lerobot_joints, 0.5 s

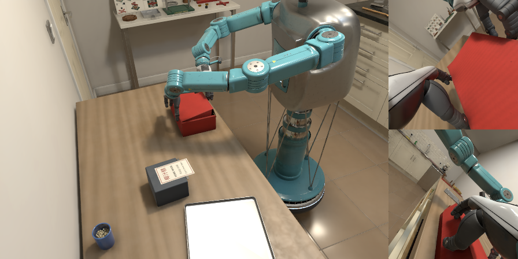R joints 80 22 -82 88 104 -36 -37, 492 86 84, 3 39 -92, 8 92 40, 56, tips 9 14 124, 21 86 126, 7 84 125. L joints 89 17 -77 36 108 -68 -68, 661 141 65, 7 1 -100, -22 98 0, 96, tips 15 8 123, 24 -107 124, 4 -106 125. Torso joints 282. Base. Camera 683 1171 769, -8 -78 -62, -99 15 -6
{"right_j1.pos": 79.8, "right_j2.pos": 22.0, "right_j3.pos": -82.2, "right_j4.pos": 87.8, "right_j5.pos": 104.4, "right_j6.pos": -35.5, "right_j7.pos": -37.2, "right_grip.pos": 58, "right_thumb_x.pos": 8.5, "right_thumb_y.pos": 14.0, "right_thumb_z.pos": 123.6, "right_index_x.pos": 21.3, "right_index_y.pos": 86.0, "right_index_z.pos": 125.7, "right_middle_x.pos": 7.1, "right_middle_y.pos": 83.8, "right_middle_z.pos": 125.3, "left_j1.pos": 88.5, "left_j2.pos": 17.0, "left_j3.pos": -76.7, "left_j4.pos": 35.5, "left_j5.pos": 108.3, "left_j6.pos": -67.9, "left_j7.pos": -68.0, "left_grip.pos": 100, "left_thumb_x.pos": 14.8, "left_thumb_y.pos": 8.3, "left_thumb_z.pos": 123.2, "left_index_x.pos": 23.5, "left_index_y.pos": -106.9, "left_index_z.pos": 123.8, "left_middle_x.pos": 4.2, "left_middle_y.pos": -106.5, "left_middle_z.pos": 125.1, "t1.pos": 281.7, "forward.pos": 0.0, "left.pos": 0.0, "turn_left.pos": 0.0}

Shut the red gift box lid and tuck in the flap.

{"right_j1.pos": 78.1, "right_j2.pos": 22.0, "right_j3.pos": -82.9, "right_j4.pos": 87.5, "right_j5.pos": 102.8, "right_j6.pos": -34.1, "right_j7.pos": -37.3, "right_grip.pos": 68, "right_thumb_x.pos": 14.3, "right_thumb_y.pos": 8.0, "right_thumb_z.pos": 124.3, "right_index_x.pos": 20.9, "right_index_y.pos": 86.0, "right_index_z.pos": 125.4, "right_middle_x.pos": -0.2, "right_middle_y.pos": 89.6, "right_middle_z.pos": 126.2, "left_j1.pos": 88.2, "left_j2.pos": 17.2, "left_j3.pos": -76.8, "left_j4.pos": 36.4, "left_j5.pos": 108.3, "left_j6.pos": -67.9, "left_j7.pos": -67.8, "left_grip.pos": 100, "left_thumb_x.pos": 24.3, "left_thumb_y.pos": 7.8, "left_thumb_z.pos": 122.9, "left_index_x.pos": 24.3, "left_index_y.pos": -109.8, "left_index_z.pos": 121.8, "left_middle_x.pos": 4.3, "left_middle_y.pos": -106.2, "left_middle_z.pos": 124.8, "t1.pos": 281.9, "forward.pos": 0.1, "left.pos": -0.1, "turn_left.pos": 0.0}
